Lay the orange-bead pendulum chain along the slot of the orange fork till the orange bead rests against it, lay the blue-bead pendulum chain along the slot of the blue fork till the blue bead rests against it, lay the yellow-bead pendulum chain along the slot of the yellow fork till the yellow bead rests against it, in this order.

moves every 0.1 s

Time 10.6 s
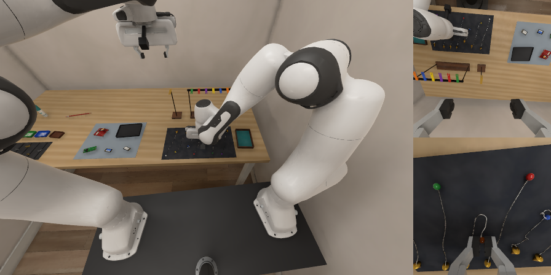C552 R494669379500600500400500504006e560537330 L446558401500600500401500490080e408528290

R504471513
R505468515500499500500
R505465518500498499500
R506463521500498499500
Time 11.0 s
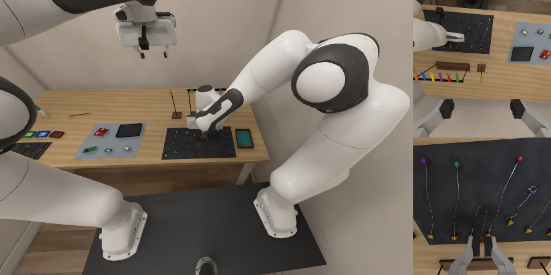C552 R497654386500600500400500502006e564533323 L446558401500600500401500490080e408528290

R508461523500499500500
R509461524500499500500
R510461525500498500500
R512462526
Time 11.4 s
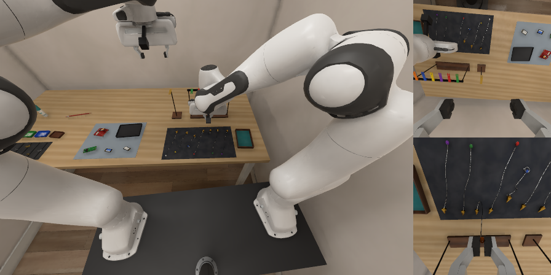C552 R501636397500600500400500499005e568530316 L446558401500600500401500490080e408528290

R513464526500499500500
R514467526
R515471526500499499500
R517475527
